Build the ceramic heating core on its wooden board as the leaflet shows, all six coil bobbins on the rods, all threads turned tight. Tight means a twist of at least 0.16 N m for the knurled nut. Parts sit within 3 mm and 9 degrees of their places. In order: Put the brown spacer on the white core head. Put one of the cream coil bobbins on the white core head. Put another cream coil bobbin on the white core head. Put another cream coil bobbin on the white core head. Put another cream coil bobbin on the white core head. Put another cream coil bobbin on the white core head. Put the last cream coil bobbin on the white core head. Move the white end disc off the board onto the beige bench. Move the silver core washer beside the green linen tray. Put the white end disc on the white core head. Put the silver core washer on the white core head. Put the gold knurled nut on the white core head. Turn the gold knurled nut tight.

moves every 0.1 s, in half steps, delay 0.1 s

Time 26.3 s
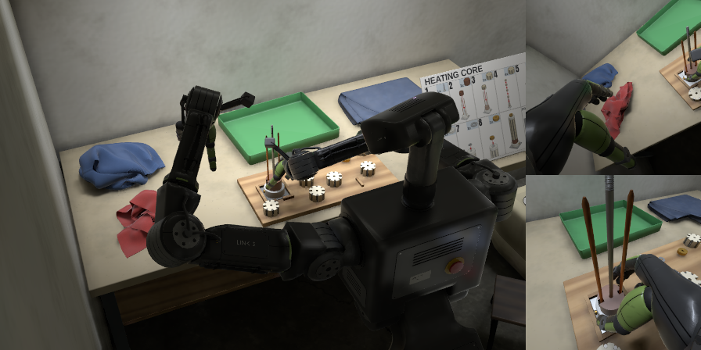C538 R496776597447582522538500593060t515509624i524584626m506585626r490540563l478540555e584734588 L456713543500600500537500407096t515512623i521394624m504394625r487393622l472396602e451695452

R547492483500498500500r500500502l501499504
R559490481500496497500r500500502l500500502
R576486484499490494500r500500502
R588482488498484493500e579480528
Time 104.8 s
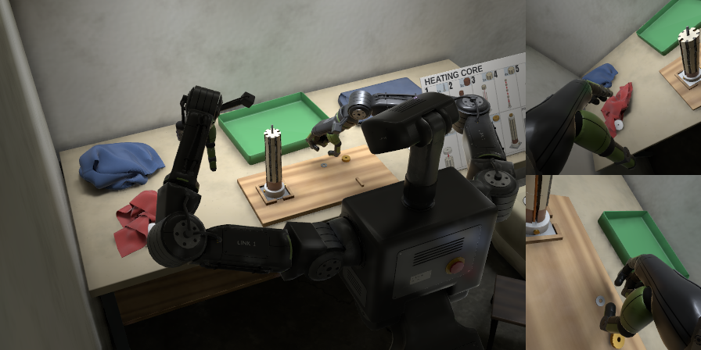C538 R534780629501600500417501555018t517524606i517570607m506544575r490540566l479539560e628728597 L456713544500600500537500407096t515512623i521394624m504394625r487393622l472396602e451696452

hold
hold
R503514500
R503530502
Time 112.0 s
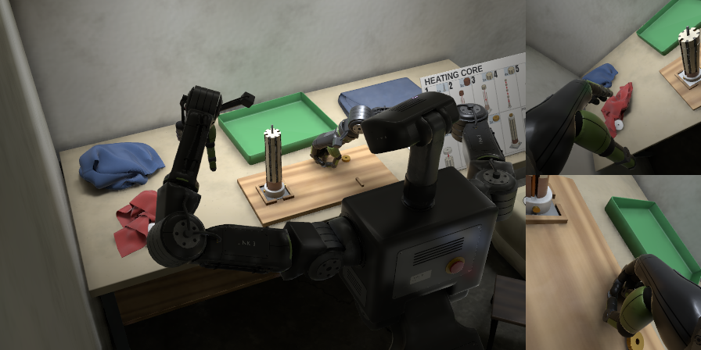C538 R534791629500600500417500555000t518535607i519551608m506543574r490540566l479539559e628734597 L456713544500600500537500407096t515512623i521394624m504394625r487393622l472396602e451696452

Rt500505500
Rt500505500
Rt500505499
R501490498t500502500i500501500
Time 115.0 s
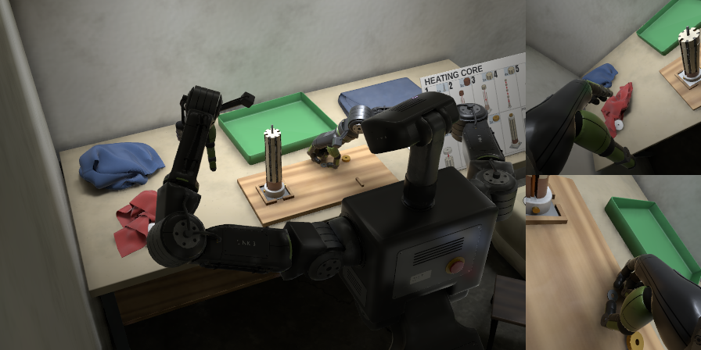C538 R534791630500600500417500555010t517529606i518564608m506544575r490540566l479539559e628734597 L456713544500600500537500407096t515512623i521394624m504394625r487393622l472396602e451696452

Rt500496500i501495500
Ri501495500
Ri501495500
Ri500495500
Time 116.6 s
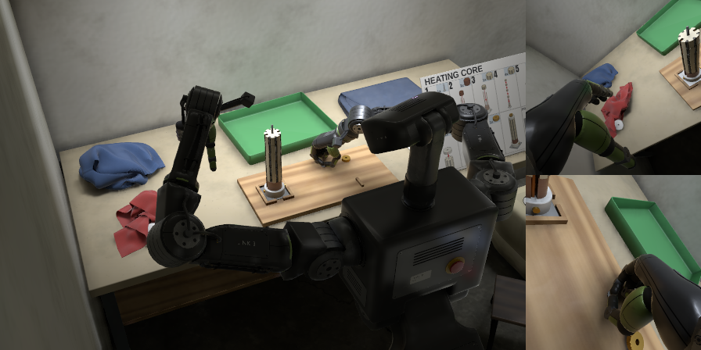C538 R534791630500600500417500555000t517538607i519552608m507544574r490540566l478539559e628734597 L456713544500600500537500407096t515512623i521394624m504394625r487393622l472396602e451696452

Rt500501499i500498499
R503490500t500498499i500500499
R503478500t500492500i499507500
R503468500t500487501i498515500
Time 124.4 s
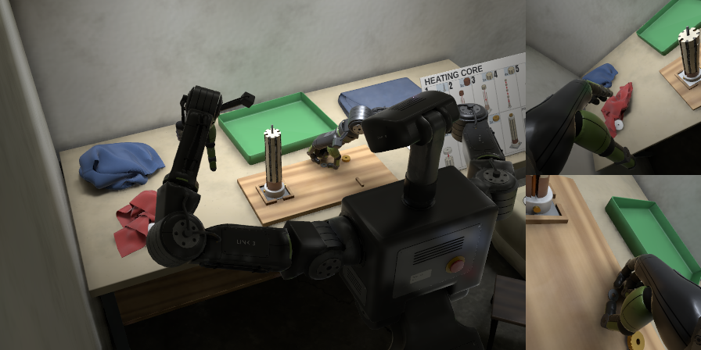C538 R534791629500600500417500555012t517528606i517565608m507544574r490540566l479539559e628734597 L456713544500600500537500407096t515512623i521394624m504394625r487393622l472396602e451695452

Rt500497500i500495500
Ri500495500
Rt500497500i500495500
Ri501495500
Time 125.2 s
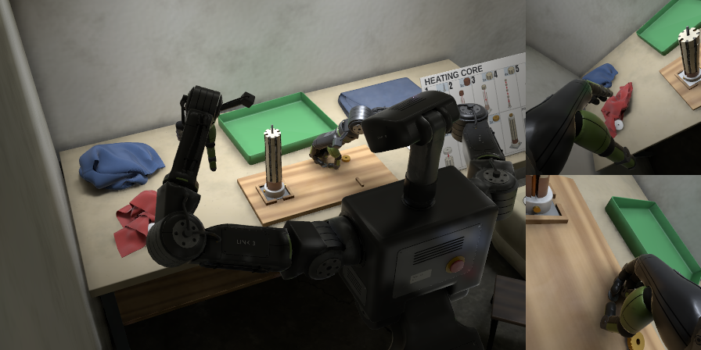C538 R534791629500600500417500555008t517526606i519554608m507544574r490540566l479539559e628734597 L456713544500600500537500407096t515512623i521394624m504394625r487393622l472396602e451695452

Rt501505500i500498500m499500500r499500500l500500501
Rt500505500
Rt500504501m500500501r500500501l500500501
Rt500505500
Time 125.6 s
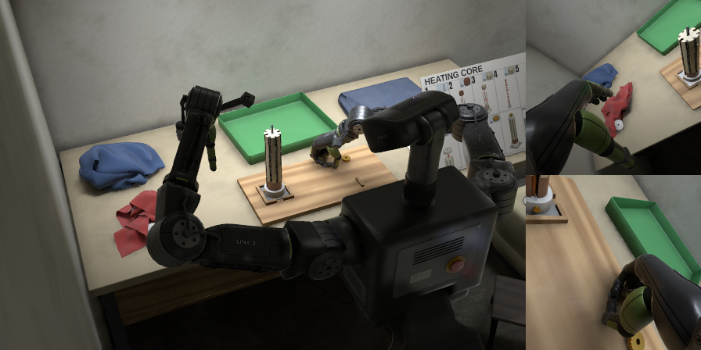C538 R534791629500600500417500555001t517531606i519551608m506544574r490540566l478539560e628734597 L456713544500600500537500407096t515512623i521394624m504394625r487393622l472396602e451695452

Rt500505500
Rt500505500
Rt500505500
Rt500505500
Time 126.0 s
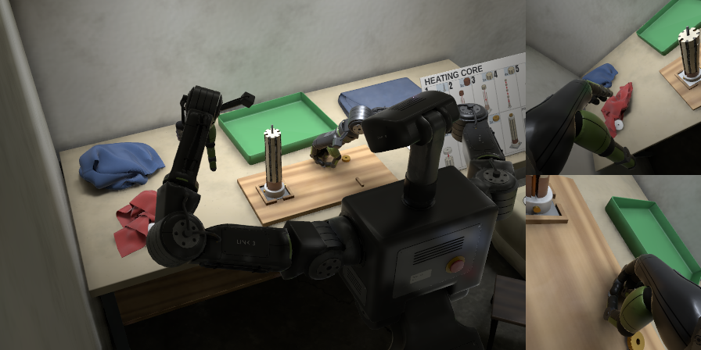C538 R534791629500600500417500555000t517537607i519551608m506544574r490540566l478539560e628734597 L456713544500600500537500407096t515512623i521394624m504394625r487393622l472396602e451695452

Rt500505500
Rt500501499i500499499
R501490498t500498499i500500499
R501478498t500493500i499507500
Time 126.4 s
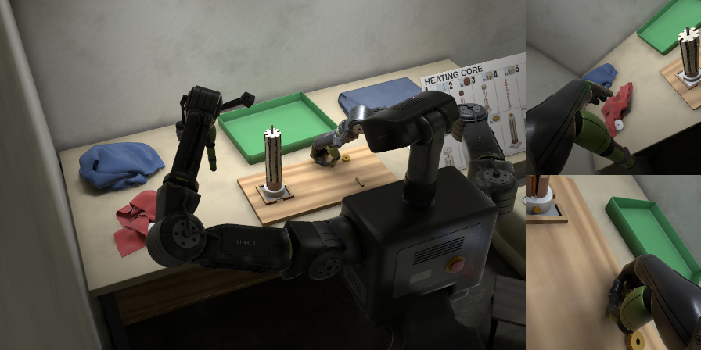C538 R534791629500600500417500555000t517540607i519552608m506544574r490540566l478539560e628734597 L456713544500600500537500407096t515512623i521394624m504394625r487393622l472396602e451695452

R501468498t500488500i498516500
R503462500t500487500i498517500
R503462500e500476500 Le502500501
R503464500t500495500
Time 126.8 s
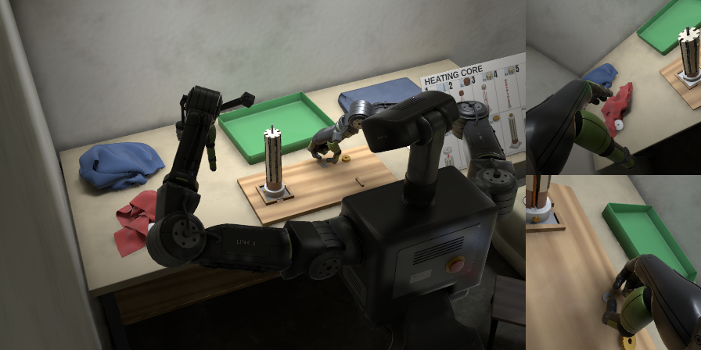C538 R534786629500600500417500555010t517529607i518565608m507544574r490540566l478539560e628731597 L456713544500600500537500407096t515512623i521394624m504394625r487393622l472396602e451695452

R503474500
Ri500501500
hold
R503498500
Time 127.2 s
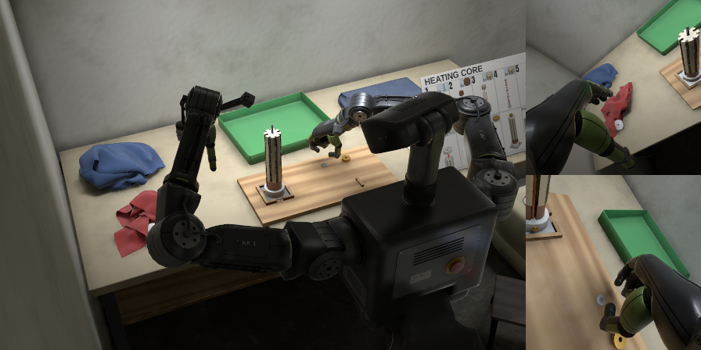C538 R534781629500600500417500555018t517524607i517570608m506544574r490540566l478539560e628728597 L456713544500600500537500407096t515512623i521394624m504394625r487393622l472396602e451696452

hold
R503506500
R504522498
R504536498
R503538500
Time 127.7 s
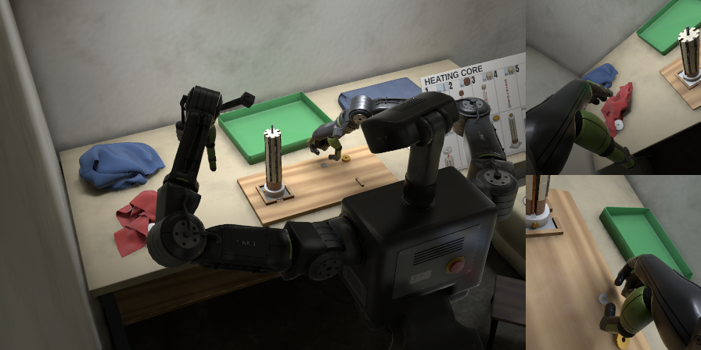C538 R534784629500600500417500555018t517524607i517570608m506544574r490540566l478539560e628729597 L456713543500600500537500407096t515512623i521394624m504394625r487393622l472396602e451696452

R503534500
R501524498
R501512498
hold
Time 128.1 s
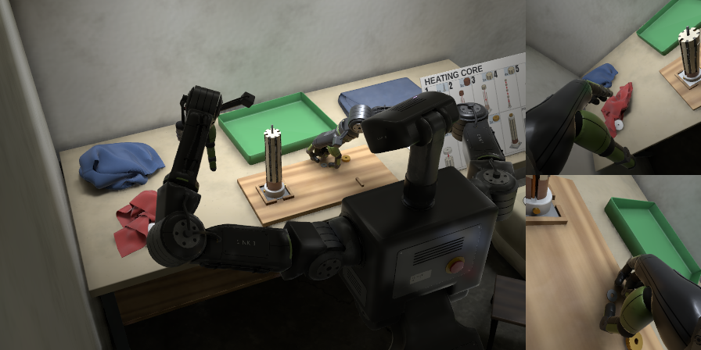C538 R534791629500600500417500555018t517524607i517570608m506544574r490540566l478539560e628734597 L456713544500600500537500407096t515512623i521394624m504394625r487393622l472396602e451696452

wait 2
Rt500505500i500495500
hold
Ri500495500
Ri500495500
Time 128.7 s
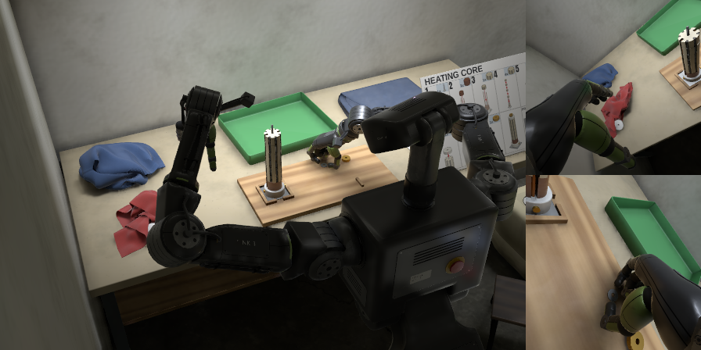C538 R534791629500600500417500555012t517528607i517566608m506544574r490540566l478539560e628734597 L456713544500600500537500407096t515512623i521394624m504394625r487393622l472396602e451696452

Ri500495500
Rt500497500i501495500
Rt500496500i501495500
Ri501495500
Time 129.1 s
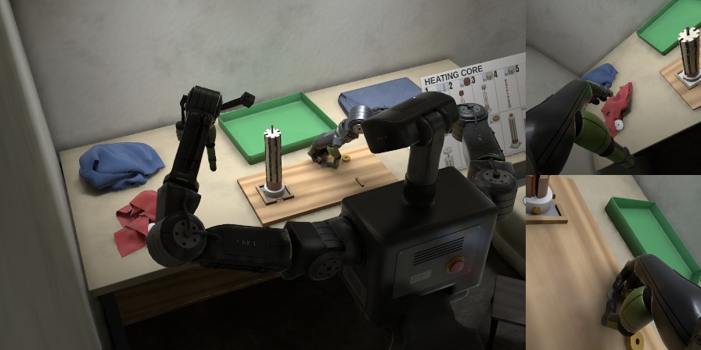C538 R534791629500600500417500555009t517529607i518561608m506544574r490540566l478539560e628734597 L456713544500600500537500407096t515512623i521394624m504394625r487393622l472396602e451696452

Ri500495500
Ri500495500
Ri500495500
Rt500501499i500499499
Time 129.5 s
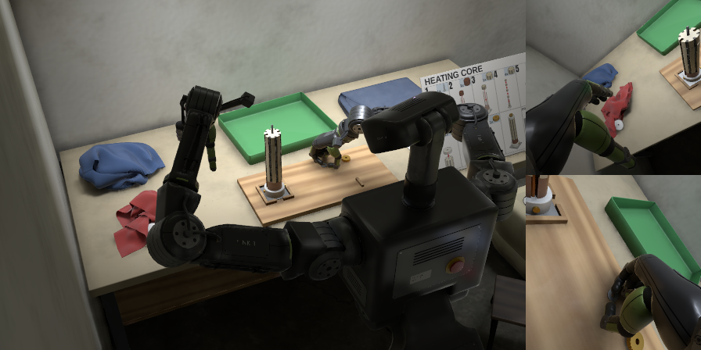C538 R534791629500600500417500555009t517526607i519555608m507544574r490540566l478539560e628734597 L456713544500600500537500407096t515512623i521394624m504394625r487393622l472396602e451696452

Rt500504499i500498498m500500499r500500498l501500498
Rt500505500i500497500m500500501r499500500l501500500
Rr500500501
Rt500505501m500500501r500500501l500500501
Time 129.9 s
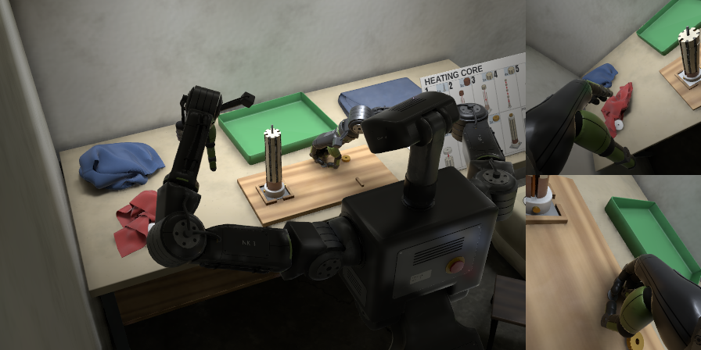C538 R534791629500600500417500555004t517529606i519553607m507544574r490540565l479539559e628734597 L456713544500600500537500407096t515512623i521394624m504394625r487393622l472396602e451696452

Rt500505500
Rt500505500
Rt500505499
Rt500505500
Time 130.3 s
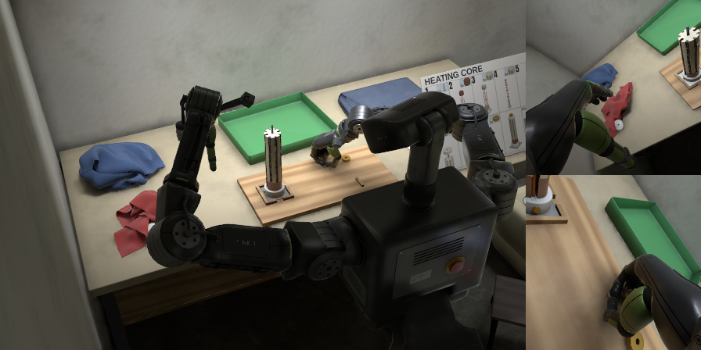C538 R534791629500600500417500555000t517535607i519551608m507544574r490540566l479539560e628734597 L456713544500600500537500407096t515512623i521394624m504394625r487393622l472396602e451696452

Rt500505500
Rt500505500
Rt500502499
R503492500t500500499i500501499
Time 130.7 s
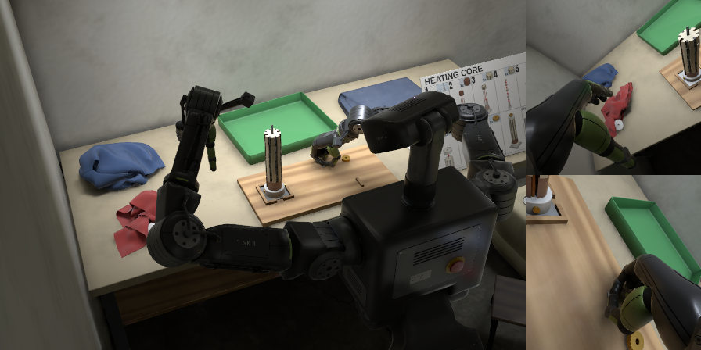C538 R534791629500600500417500555000t517540607i519552609m507544575r490540566l479539560e628734597 L456713544500600500537500407096t515512623i521394624m504394625r487393622l472396602e451696452

R504478498t500493500i499508500
R503466500t500487500i498516499
R501462498t500486501i498517500
R503464500e498476499
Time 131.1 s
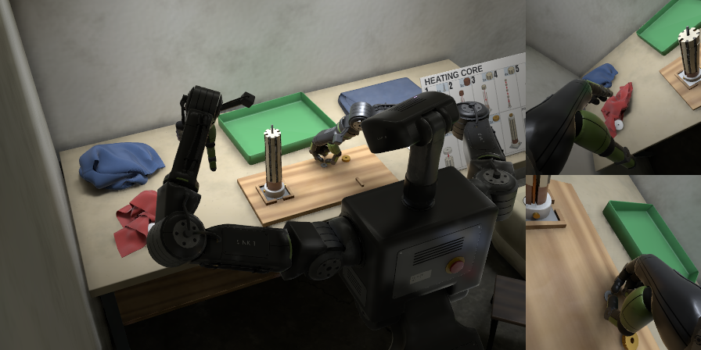C538 R534786629500600500417500555007t517531607i518562608m507544575r490540566l479539560e628731597 L456713543500600500537500407096t515512623i521394624m504394625r487393622l472396602e451696452

R503466500t500495500
R503474500t500498499
hold
hold
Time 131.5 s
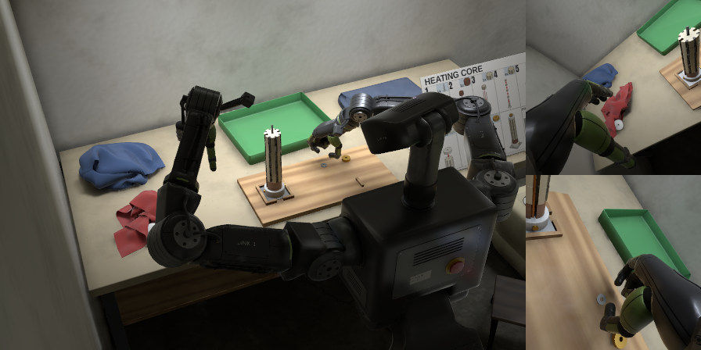C538 R534780629500600500417500555018t517524607i517570608m507544575r490540566l479539560e628728597 L456713543500600500537500407096t515512623i521394624m504394625r487393622l472396602e451696452

hold
hold
R502514497
R501530498
R503540500
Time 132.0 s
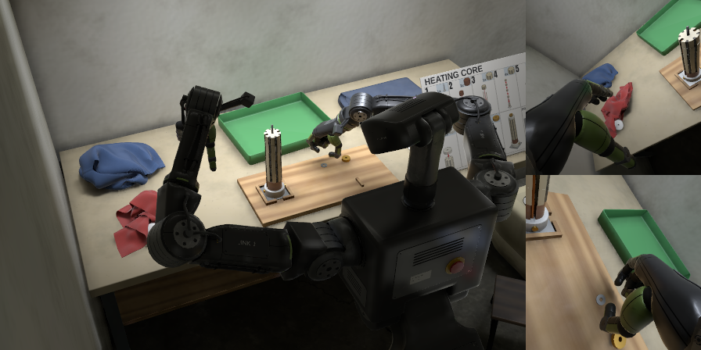C538 R534782629500600500417500555018t517524606i517570608m507544575r490540566l479539560e628729597 L456713544500600500537500407096t515512623i521394624m504394625r487393622l472396602e451696452

R503538500
R503528500
R501516498
R501506498
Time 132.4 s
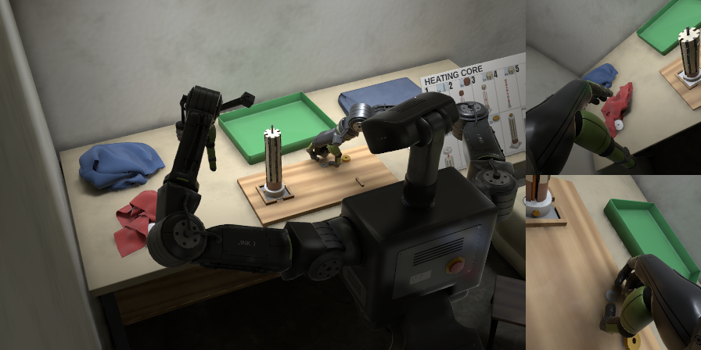C538 R534790630500600500417500555018t517524606i517570608m507544575r490540566l479539560e628733597 L456713544500600500537500407096t515512623i521394624m504394625r487393622l472396602e451696452

hold
hold
Rt501505500i501494499
hold
Rt500504500
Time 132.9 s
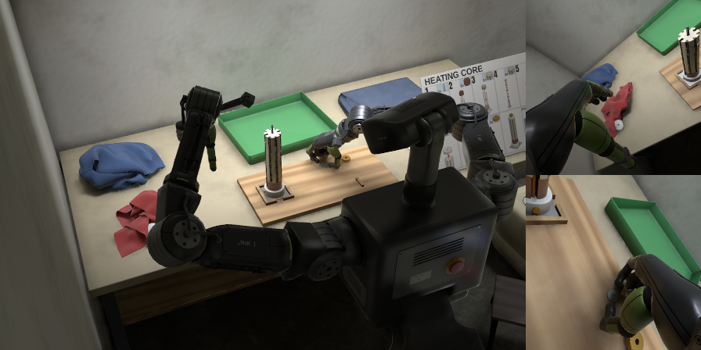C538 R534791629500600500417500555015t517526606i517568608m507544575r490540566l479539560e628733597 L456713544500600500537500407096t515512623i521394624m504394625r487393622l472396602e451696452

Rt500502500i501495500
hold
Rt500502500i500496500
Rt500503500i500495500
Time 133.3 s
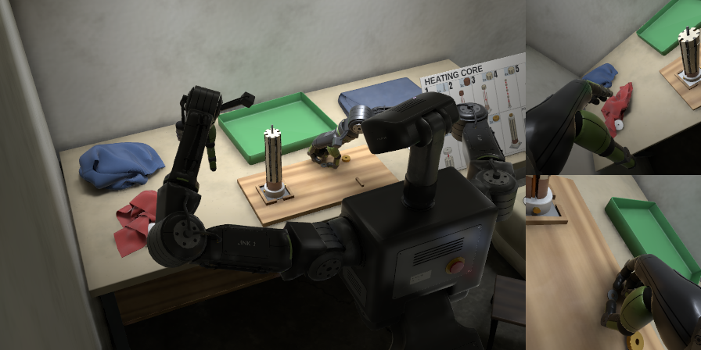C538 R534791629500600500417500555009t518529606i518562608m507544575r490540566l479539560e628733597 L456713544500600500537500407096t515512623i521394624m504394625r487393622l472396602e451696452

Rt500503500
Rt500504500i500495500
Rt500504500i501495500
Ri501495500
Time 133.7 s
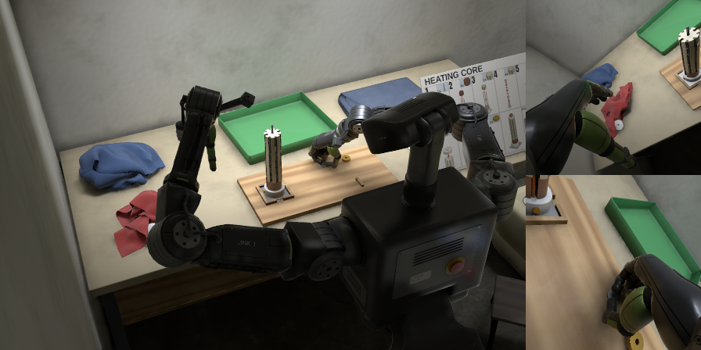C538 R534791629500600500417500555003t518532606i518557608m507544575r490540566l479539560e628733597 L456713544500600500537500407096t515512623i521394624m504394625r487393622l472396602e451696452

Rt500503500i501495500
Rt500503500
Rt500503500i500498500
Rt500503500
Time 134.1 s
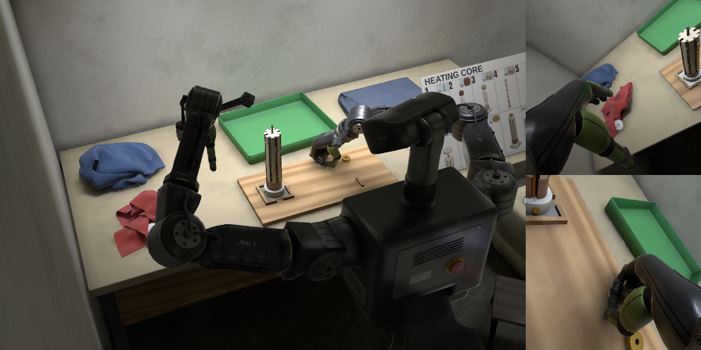C538 R534791629500600500417500555000t518537607i520551608m507544575r490540566l479539560e628733597 L456713544500600500537500407096t515512623i521394624m504394625r487393622l472396602e451696452

Rt500504500
Rt500505500
Rt500501499i500499499
Rt500502498i500497498m500500498r500501498l500500498
R504492498t500500498i500499498r500500498
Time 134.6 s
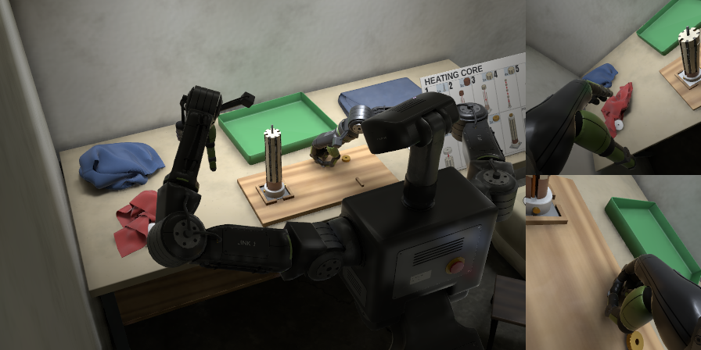C538 R534791629500600500417500555000t517539607i519552608m507544574r490540566l479539560e628733597 L456713544500600500537500407096t515512623i521394624m504394625r487393622l472396602e451696452

R504480498t500494500i499507500m500500499r500500499l500500499
R503468500t500488500i498516500m500500501r500500501l500500501
R501462498t500486502i498517501
R501462498t500489501
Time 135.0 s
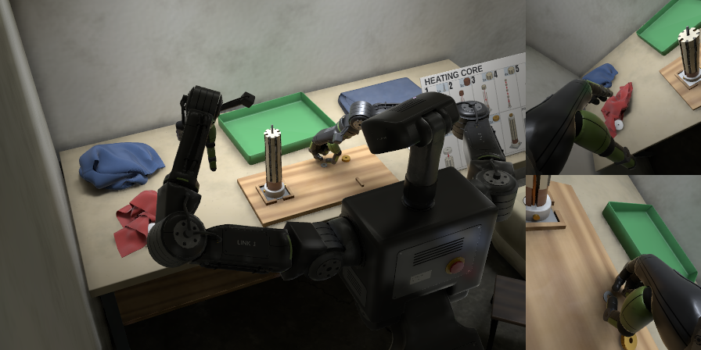C538 R534785629500600500417500555010t517530607i518564608m507544574r490540565l478539559e628731597 L456713544500600500537500407096t515512623i521394624m504394625r487393622l472396602e451696452

R503464500i499506500
R503474500t500498499
R503486500
hold
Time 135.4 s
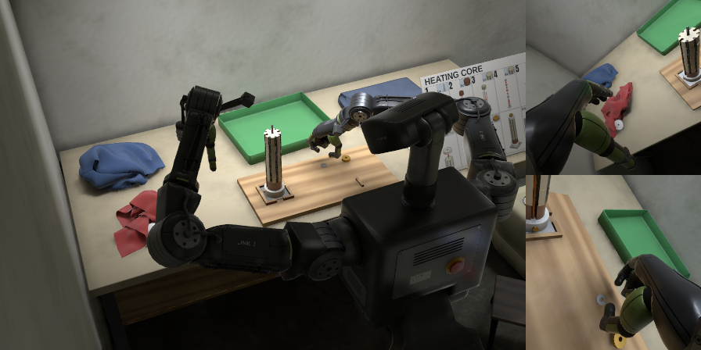C538 R534780629500600500417500555018t517524607i517570608m507544574r490540566l478539559e628729597 L456713544500600500537500407096t515512623i521394624m504394625r487393622l472396602e451696452

hold
R503516500e497498500
R503532500e496510502
R502540501e496516502
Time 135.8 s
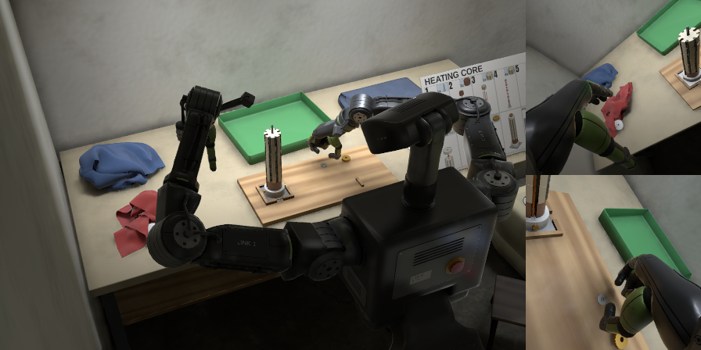C538 R534783629500600500417500555018t517524606i517570608m507544574r490540566l478539559e628729597 L456713544500600500537500407096t515512623i521394624m504394625r487393622l472396602e451696452

R500538500e494520501
R501530498
R502518497
R504506498
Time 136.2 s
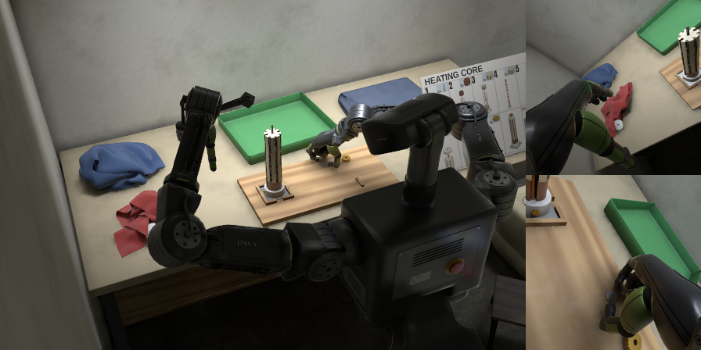C538 R534791629500600500417500555018t517524606i517570608m507544574r490540566l478539559e628733597 L456713544500600500537500407096t515512623i521394624m504394625r487393622l472396602e452696452

hold
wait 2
Rt500505500i501495500
hold
Ri500495500
